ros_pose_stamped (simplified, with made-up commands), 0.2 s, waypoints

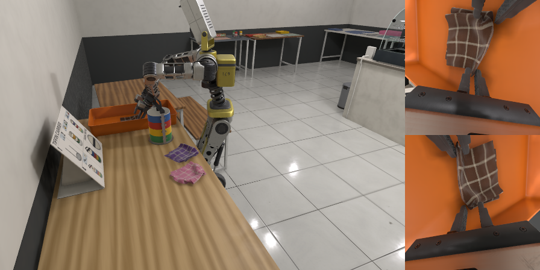R 530 -54 36, 47 26 -84, 80 28 53, 26. L 494 53 37, 52 9 -85, -80 -28 -53, 11. Base. Camera 84 1609 760, 0 -88 -48, -100 1 0
right_pose: {position: {x: 0.5296, y: -0.0536, z: 0.0363}, orientation: {x: 0.543, y: 0.791, z: 0.250, w: 0.128}}
right_gripper: {position: 0.0260}
left_pose: {position: {x: 0.4938, y: 0.0530, z: 0.0365}, orientation: {x: -0.778, y: 0.565, z: -0.192, w: 0.199}}
left_gripper: {position: 0.0112}
base: {forward: 0.0000, left: 0.0000, turn_left: 0.000}

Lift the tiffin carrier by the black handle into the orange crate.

right_pose: {position: {x: 0.5336, y: -0.0510, z: 0.0425}, orientation: {x: 0.545, y: 0.792, z: 0.247, w: 0.124}}
left_pose: {position: {x: 0.4983, y: 0.0541, z: 0.0428}, orientation: {x: -0.778, y: 0.567, z: -0.188, w: 0.195}}
left_gripper: {position: 0.0257}
